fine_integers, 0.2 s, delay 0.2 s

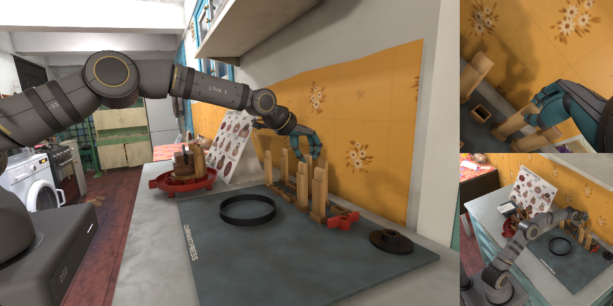R 743 75 126, 22 0 -97, 97 0 22, 18, tips 13 24 105, 17 55 105, 4 55 105. Base. Camera 356 -433 282, 29 93 -20, 95 -31 -8
74285,7514,12614,20997,21049,2361,1833,1283,2405,10462,1748,5497,10523,371,5501,10503,0,0,0

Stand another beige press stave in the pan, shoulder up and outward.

74291,7509,12636,20998,21047,2362,265,1289,3265,10463,1747,4677,10525,372,4683,10504,-1,-12,0
